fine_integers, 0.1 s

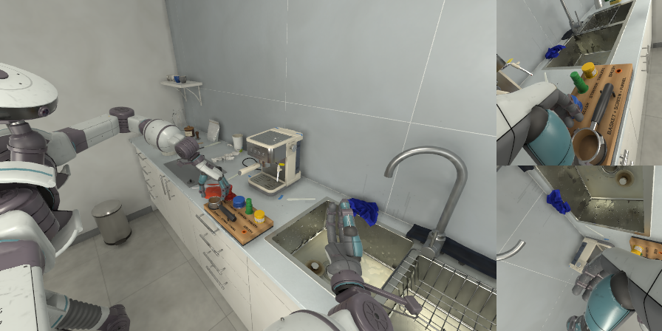R 681 -590 325, 52 48 70, 47 53 -71, 36, tips 21 30 153, 34 86 155, 9 86 155. L 630 7 97, -10 -2 -100, -71 71 6, 74, tips 22 -11 153, 34 -105 155, 9 -105 154. Base. Camera 218 -811 696, 55 71 -45, 77 -63 -5
68142,-59004,32463,-7303,3461,-7135,3599,2144,2967,15329,3372,8570,15465,895,8643,15478,63001,679,9707,11683,-28126,-331,7424,2179,-1063,15314,3376,-10546,15501,901,-10507,15432,0,0,0

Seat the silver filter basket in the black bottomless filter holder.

68199,-58979,32477,-7301,3460,-7135,3596,2126,2962,15328,3375,8568,15468,897,8628,15472,63054,666,9702,11678,-28128,-336,7406,2188,-1074,15317,3371,-10524,15501,906,-10483,15428,3,7,3
